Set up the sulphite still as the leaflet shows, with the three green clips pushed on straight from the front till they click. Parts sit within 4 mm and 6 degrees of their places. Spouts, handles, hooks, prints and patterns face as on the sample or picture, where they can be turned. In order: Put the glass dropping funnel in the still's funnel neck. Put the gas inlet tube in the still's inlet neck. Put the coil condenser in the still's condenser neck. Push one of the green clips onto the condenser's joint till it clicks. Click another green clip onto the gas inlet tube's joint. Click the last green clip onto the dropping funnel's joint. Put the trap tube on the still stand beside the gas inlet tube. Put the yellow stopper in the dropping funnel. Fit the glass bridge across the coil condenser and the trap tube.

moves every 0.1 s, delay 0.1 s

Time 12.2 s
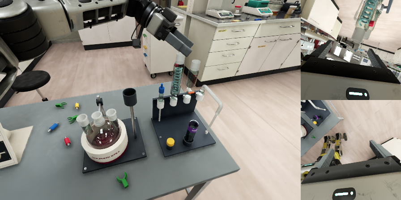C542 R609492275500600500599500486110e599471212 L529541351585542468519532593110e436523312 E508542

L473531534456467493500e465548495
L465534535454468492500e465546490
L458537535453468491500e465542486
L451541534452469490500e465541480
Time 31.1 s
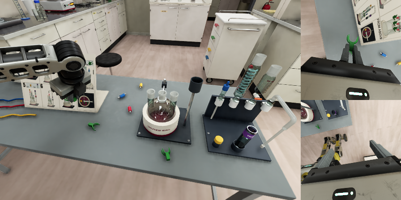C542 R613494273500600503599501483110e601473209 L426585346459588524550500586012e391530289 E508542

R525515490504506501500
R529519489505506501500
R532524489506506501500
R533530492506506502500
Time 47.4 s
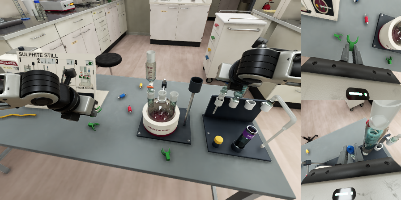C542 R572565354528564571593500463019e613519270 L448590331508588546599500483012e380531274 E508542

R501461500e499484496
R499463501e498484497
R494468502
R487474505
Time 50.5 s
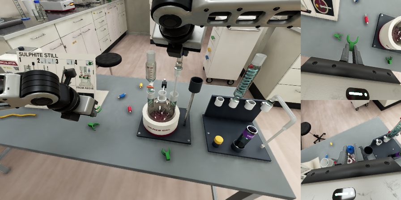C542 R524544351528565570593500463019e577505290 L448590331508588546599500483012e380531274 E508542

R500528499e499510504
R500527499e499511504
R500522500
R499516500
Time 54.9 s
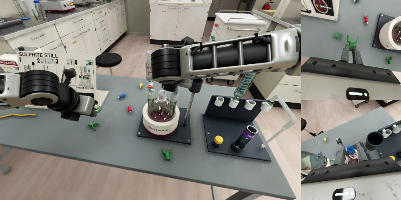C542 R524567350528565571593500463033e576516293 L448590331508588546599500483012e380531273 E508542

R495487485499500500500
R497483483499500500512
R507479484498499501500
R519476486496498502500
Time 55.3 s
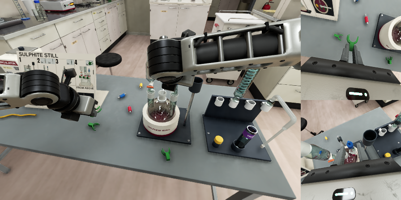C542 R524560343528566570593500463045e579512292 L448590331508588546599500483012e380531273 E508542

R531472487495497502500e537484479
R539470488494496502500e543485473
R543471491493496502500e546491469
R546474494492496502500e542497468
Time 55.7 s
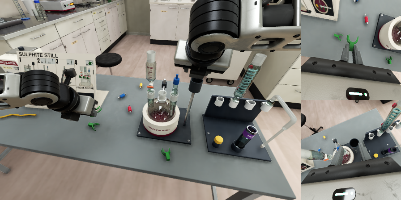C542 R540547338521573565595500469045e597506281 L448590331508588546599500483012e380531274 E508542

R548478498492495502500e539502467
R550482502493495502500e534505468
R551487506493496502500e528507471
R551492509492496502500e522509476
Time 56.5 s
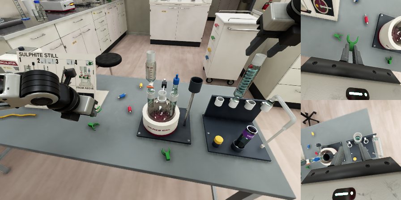C542 R581539344509586550598501481045e617512261 L448590331508588546599500483012e380531274 E508542

R515514513
R507519512
R503518510
R501514508
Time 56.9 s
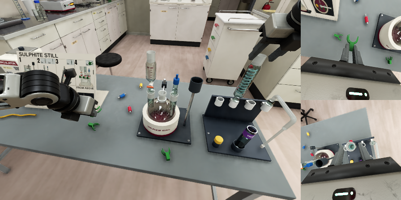C542 R585546349509587549598500482045e617516262 L448590331508588546599500483012e380531273 E508542

R500507505
hold
R500500500
hold
hold
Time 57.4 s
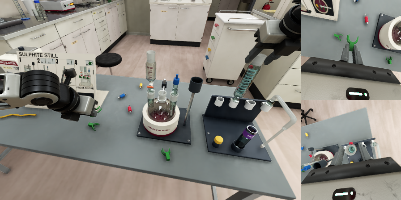C542 R585548350509587549598500482045e617516263 L448590331508588546599500483012e380531274 E508542

R500500500500500500460
R500500500500500500460
R500500500500500500467
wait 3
R500494500
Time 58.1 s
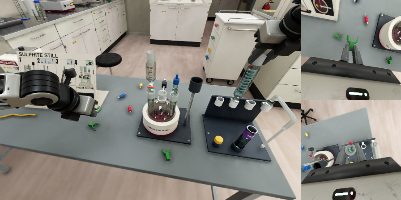C542 R585548350509587549598500482028e617516263 L448590331508588546599500483012e380531274 E508542

R500486500
R498478501
R494474502e493487505
R482477509e486485513
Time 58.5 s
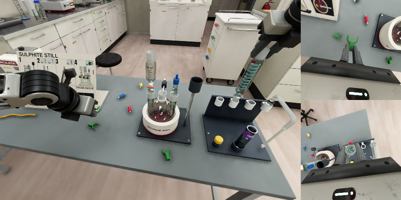C542 R584541351509587549598500482028e615513265 L448590331508588546599500483012e380531273 E508542

R469483515e479487521
R459489518e474490526
R454491518e470489526
R452491515e468488524
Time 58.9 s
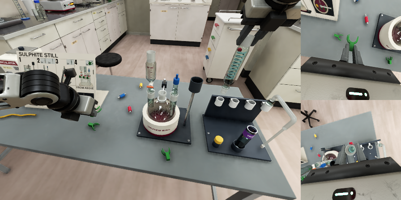C542 R568535358509587549598500482028e604508275 L448590331508588546599500483012e380531273 E508542

R451491511e467489522
R450491507e467490519
R449491505e466491516
R449490502e464491515
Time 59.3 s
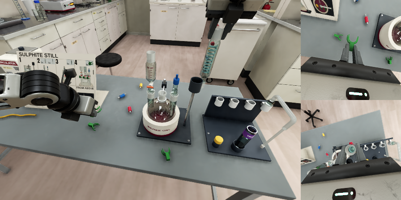C542 R546532362509587549598500482028e589503284 L448590331508588546599500483012e380531273 E508542

R449491500e464492512
R449491497e463491510
R450491494e463491507
R455492487e471492503
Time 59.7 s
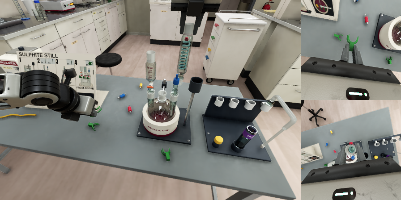C542 R524528361509587549598500482028e572499289 L448590331508588546599500483012e380531273 E508542

R463494481e480493500
R476497479e492494498
R488502480e503497497
R496507487
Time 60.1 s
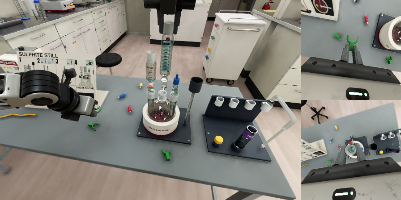C542 R512528352509587549598500482028e567497289 L448590331508588546599500483012e380531273 E508542

R499509495
R500506499
R500502500
hold
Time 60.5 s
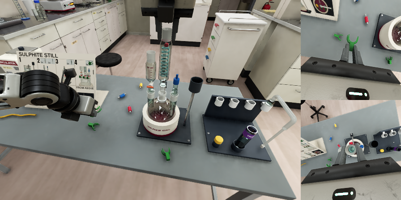C542 R512531351509587549598500482028e568498289 L448590331508588546599500483012e380531273 E508542

hold
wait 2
R501501500
R501503500
R500505500
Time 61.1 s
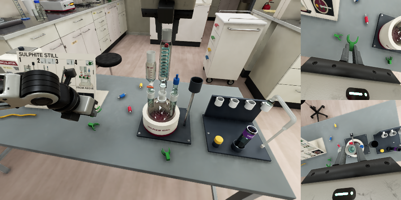C542 R512531351509587549598500482028e569498289 L448590331508588546599500483012e380531273 E508542

R500505500
R500504500
R500504500
R500504499
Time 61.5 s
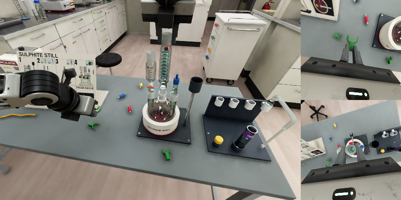C542 R512534352509587549598500482028e569500290 L448590331508588546599500483012e380531273 E508542

R500504499
R499504499
R499504500
R500504500
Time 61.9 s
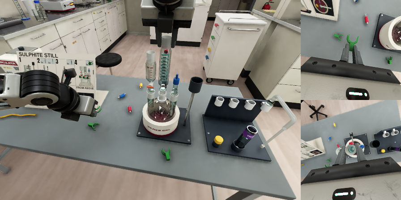C542 R512536351509587549598500482028e569501290 L448590331508588546599500483012e380531273 E508542

R500504500
R500504500
R499504499
R499504499
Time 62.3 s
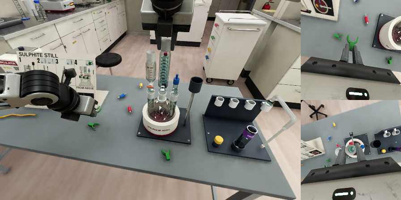C542 R512538351509587549598500482028e570502290 L448590331508588546599500483012e380531273 E508542

R500503500
hold
hold
R499501500500500500513
hold
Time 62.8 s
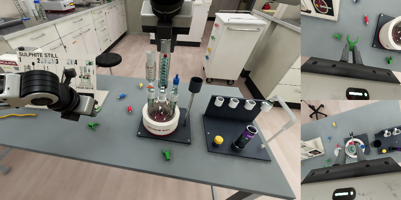C542 R512539352509587549598500482028e570502291 L448590331508588546599500483012e380531274 E508542

R500501500
hold
hold
hold
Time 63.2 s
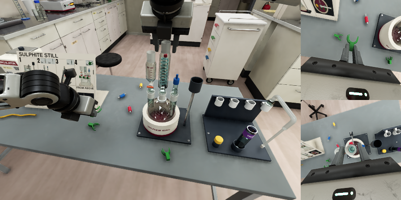C542 R512539352509587549598500482041e570502291 L448590331508588546599500483012e380531274 E508542

R499494497 L506499500
R499488493 L514498500
R499483489 L526495500
R500482485500500501508e504487493 L536494499
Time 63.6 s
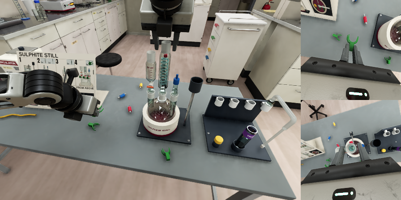C542 R512536349509587549598500482041e570500290 L452590331508588546599500484012e383531279 E508542

R506492479499500501500 L544493499
R514506474498501500500 L548491500500501500500
R522519472497502501500 L550492499e542494539
R529527471496503501500 L550492499e544493535
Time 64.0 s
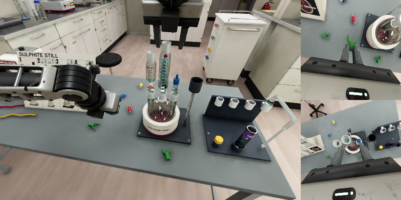C542 R515535340509588548598500481049e579499287 L471586331508588546598500483012e399530297 E508542

R535531474495503501500e537514490 L550491499e547494531
R537532478495502501500 L549491499e547494526
R538532482495502501500 L547492500
R540534485495503501500 L543494501
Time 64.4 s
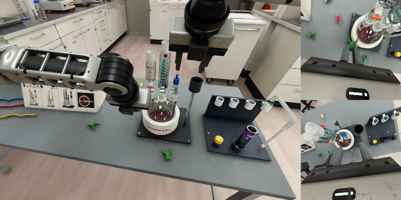C542 R531548329509590542597501478049e596506281 L493582331508588546599500483012e420527309 E508542

R541532488496503501500 L534494502
R541532489496502501500 L525496503
R541532491496502501500e529518476 L517497508
R541533491496503500500e529516473 L512498512
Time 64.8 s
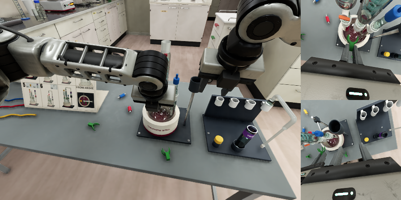C542 R549562324508593536597501474049e611515271 L507580332508588546598500483012e431526312 E508542

R541532491496503501500 L507499513
R541532491496502501500 L503500511
R541532491496502501500 L501500507
R541531492496502501500
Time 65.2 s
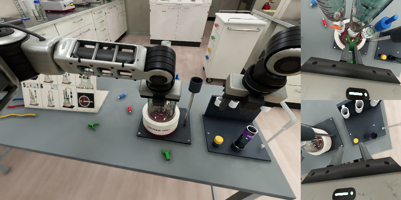C542 R567577320508595530595501470049e621524259 L510580337508588546598500483012e433527312 E508542

R539529493496503501500
R534527493496502500500
R526522494497502500500
R519516496
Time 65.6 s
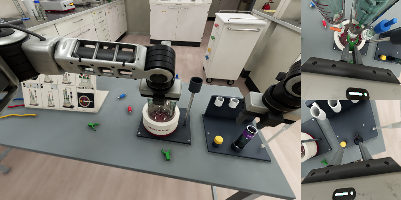C542 R583590317508597524594500467049e626529249 L510580337508588546598500483012e433527312 E508542

R511512499
R504509501
hold
R500501501
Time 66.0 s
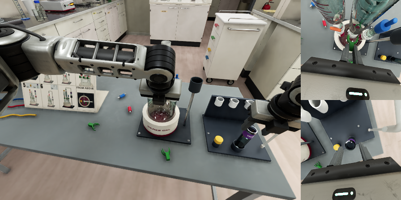C542 R587595316508597523594500466049e626530247 L510580337508588546598500483012e433527312 E508542

hold
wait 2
L500500501
L501500504
L502500505
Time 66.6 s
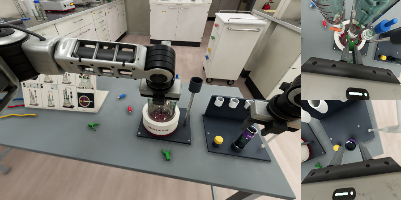C542 R587595316508597523594500466049e626530247 L510580338508588546598500483012e433527312 E508542

L502500505
L501500505
L501501505
L501502505
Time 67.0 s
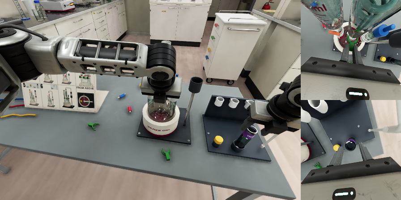C542 R587595316508597523594500466049e626530247 L510580340508588546598500483012e434527312 E508542

L501501504
L500500504
L501499505
L501500506
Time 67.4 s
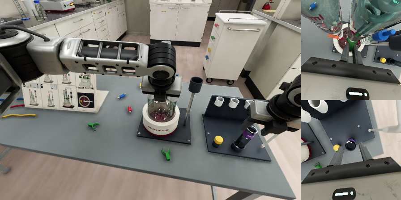C542 R587595316508597523594500466049e626530247 L511580342508588546598500483012e434527313 E508542

hold
hold
hold
L501500506
L502500511
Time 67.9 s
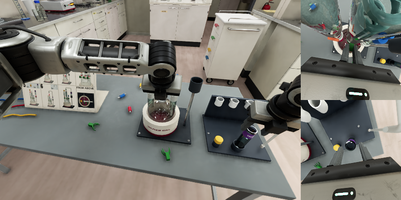C542 R587594316508597523594500466049e626530248 L511581343508588546598500483012e435528313 E508542

L503500516
L503500520
L503500521
hold
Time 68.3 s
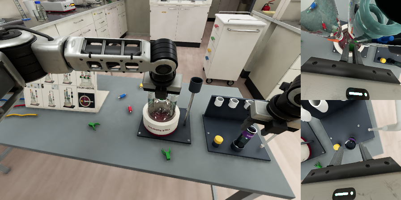C542 R587594317508597524594500466049e627531249 L511580345507590543598501482012e436528314 E508542

hold
L503501514
L502501508
L501501504e497497499
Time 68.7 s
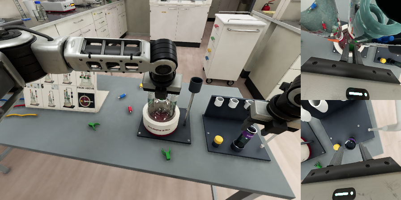C542 R587594316508597523594500466049e627530248 L511580344507589544598501483012e435528313 E508542

Re499495501 L501500501503500499512
L501500501
hold
hold
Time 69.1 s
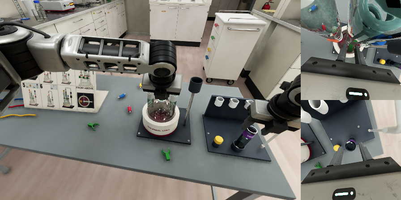C542 R587594316508597523594500466049e626529248 L511580343508588547599500483024e435526313 E508542

L500500499
hold
hold
hold
L499500494
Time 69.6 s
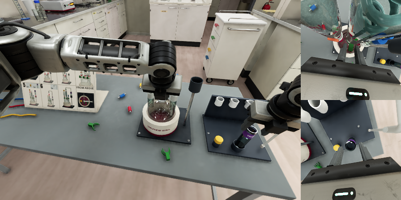C542 R587594316508597523594500466049e626529248 L511580343508588547598500483024e435526312 E508542

L498500488
L497501483500499500500
L498504480500498500516
L501511476500495500500
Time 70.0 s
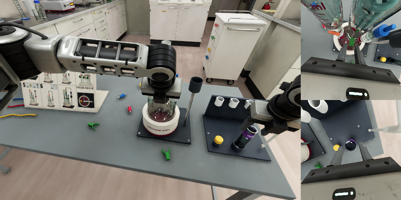C542 R587594316508597523594500466049e626529248 L510581337508588547599500484024e434526312 E508542

L504518474499492500500
L507525471499489500500
L509530468500487500500
L510533466500486500500
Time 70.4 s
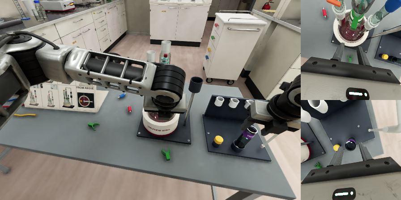C542 R587594316508597523594500466049e626529248 L512589325501588547600500497040e443533313 E508542

L510533467500486500500
L508531471500487500500
L507527476500489500500
L504523484500493500500e517515495
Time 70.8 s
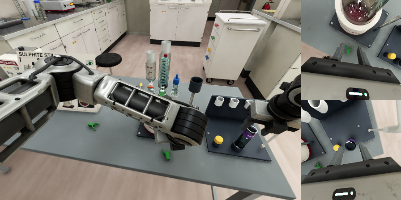C542 R587594316508597523594500466049e626529248 L516603312492588546599500517040e455544312 E508542

L503519491500496500500e509509497
L501516496
L500513498
L500507500
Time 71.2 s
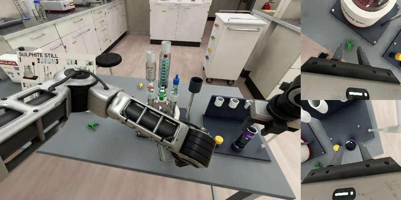C542 R587595316508597523594500466049e626529248 L517612308489588546597500523040e458548310 E508542

hold
hold
hold
L500504500500501500488
L500510500500502500500
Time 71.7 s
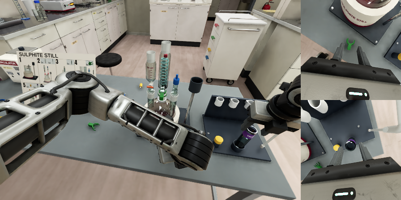C542 R587595316508597523594500466049e626529248 L517613308489588546597500522039e458549310 E508542

L499516499500504500500
L499519499500505500500
L500520499500504500500
L500518499
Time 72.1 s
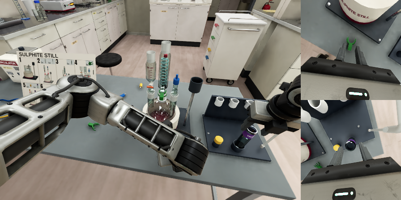C542 R587595316508597523594500466049e626529248 L517620308492588547599500517028e457552309 E508542

L500515500500501500500
L500512500e501503499
L500507500
hold
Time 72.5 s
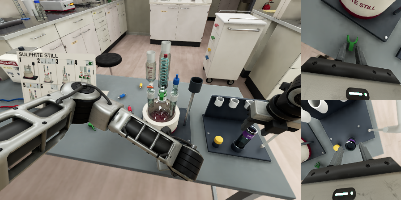C542 R587595316508597523594500466049e626529248 L517626308493588547599500515028e458554309 E508542

hold
hold
L500500500500500500472
hold
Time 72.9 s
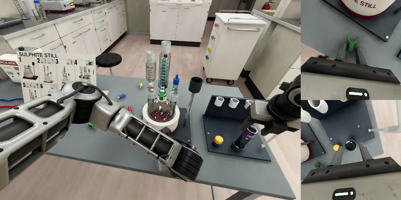C542 R587594316508597523594500466049e626529248 L517626308493588547599500515013e458554309 E508542

hold
hold
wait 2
L500493500
L500484500
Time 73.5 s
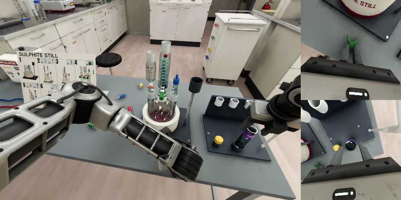C542 R587594316508597523594500466049e626529248 L517625308493588547599500515012e458554309 E508542

L500477502
L500473504500502500500
L501468510500505500500e493476507
L502464516500507500500
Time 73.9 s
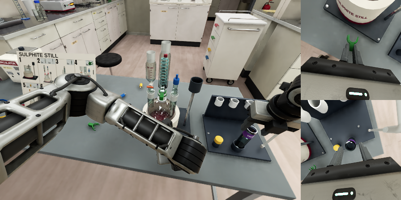C542 R587594316508597523594500466049e626529248 L517613310495588547599500512012e456547311 E508542

L503458522500510500500
L504454526500511500500
L504453527500512500500
L504456526500511501500
